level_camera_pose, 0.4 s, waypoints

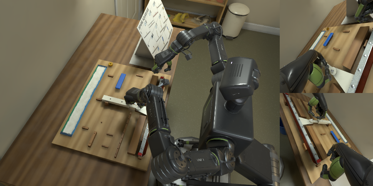R 148 878 817, 0 100 -1, -95 0 -31, 18, tips 17 24 106, 17 70 108, 6 44 75, -10 40 66, -21 39 60. L 13 875 604, -1 100 -1, 70 0 -72, 5, tips 18 -32 106, 18 -60 109, 7 -44 64, -10 -41 58, -22 -41 52. Base. Camera 945, 3 79 61, 100 -4 0
R537719454500600499405500469018t500500500i500500500m500500500r500500500l500500500 L503719401499600499570500428005t500500500i500500500m500500500r500500500l500500500 B500500500

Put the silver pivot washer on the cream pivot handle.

R537719454500600499405500469019 L506721400500600499569499428000t500497498i501505498m500500501
